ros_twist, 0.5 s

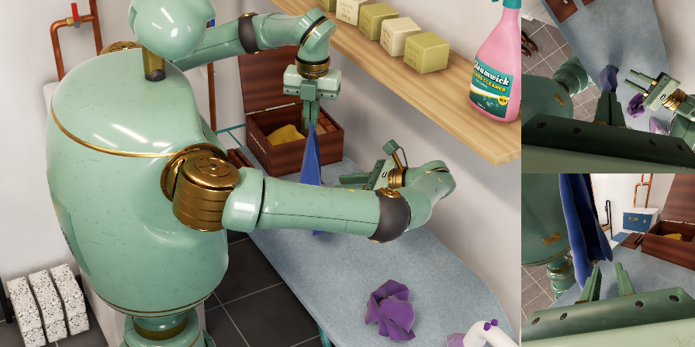R 436 -27 1038, -61 72 -33, 73 68 13, 26. L 375 16 1191, 0 -1 -100, 77 -63 0, 2. Base. Camera -268 -1173 2016, 33 75 -58, 91 -41 -1

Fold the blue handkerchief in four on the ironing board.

right_twist: {linear: {x: -0.039, y: 0.040, z: -0.008}, angular: {x: 0.13, y: -0.28, z: 0.14}}
right_gripper: {position: 0.023}
left_twist: {linear: {x: 0.000, y: 0.000, z: 0.000}, angular: {x: 0.00, y: 0.00, z: 0.00}}
left_gripper: {position: 0.000}
cmd_vel: {linear: {x: 0.000, y: 0.000}, angular: {z: 0.000}}
